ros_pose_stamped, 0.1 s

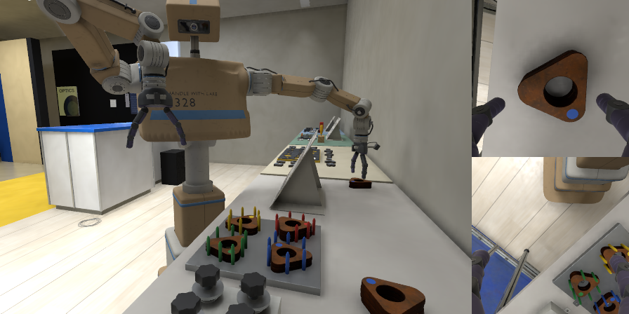R 276 -185 268, 0 0 -100, 0 100 0, 126, tips 0 -74 146, 0 74 147. L 158 738 64, 0 0 -100, 91 -42 0, 99, tips 0 58 146, 0 -58 147. Base. Camera 1055 -284 352, -90 39 -17, 40 92 0
right_pose: {position: {x: 0.2756, y: -0.1852, z: 0.2680}, orientation: {x: 0.000, y: -1.000, z: 0.001, w: 0.001}}
right_gripper: {position: 0.1261}
right_thumb: {thumb_x: 0.0000, thumb_y: -0.0744, thumb_z: 0.1461}
right_index: {index_x: 0.0000, index_y: 0.0737, index_z: 0.1467}
left_pose: {position: {x: 0.1581, y: 0.7376, z: 0.0639}, orientation: {x: -0.842, y: -0.540, z: 0.002, w: 0.000}}
left_gripper: {position: 0.0995}
left_thumb: {thumb_x: 0.0000, thumb_y: 0.0584, thumb_z: 0.1463}
left_index: {index_x: 0.0000, index_y: -0.0577, index_z: 0.1468}
base: {forward: 0.0000, left: 0.0000, turn_left: 0.000}

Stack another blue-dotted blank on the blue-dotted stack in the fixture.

right_pose: {position: {x: 0.2756, y: -0.1849, z: 0.2680}, orientation: {x: 0.000, y: -1.000, z: 0.001, w: 0.001}}
right_index: {index_x: 0.0000, index_y: 0.0736, index_z: 0.1468}
left_pose: {position: {x: 0.1596, y: 0.7368, z: 0.0558}, orientation: {x: -0.842, y: -0.540, z: 0.002, w: 0.000}}
left_gripper: {position: 0.0994}
left_thumb: {thumb_x: 0.0000, thumb_y: 0.0582, thumb_z: 0.1463}
left_index: {index_x: 0.0000, index_y: -0.0574, index_z: 0.1469}
base: {forward: -0.0001, left: 0.0001, turn_left: 0.000}
